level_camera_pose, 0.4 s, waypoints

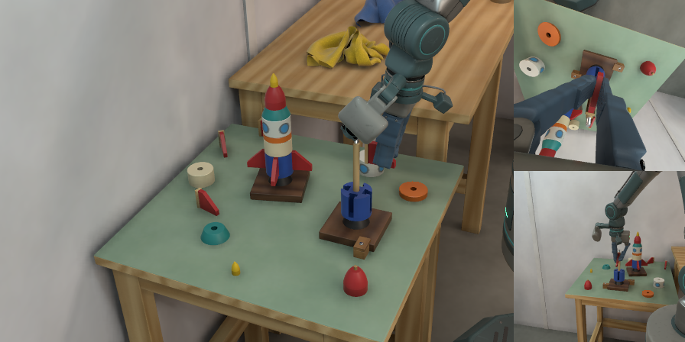R 178 649 1037, -16 98 8, -47 -1 -88, 8. Base. Camera 823, -4 54 84, 100 7 0
R545662509484598508453499412008 B500500500

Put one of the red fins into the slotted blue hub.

R543677509483598507452499412000
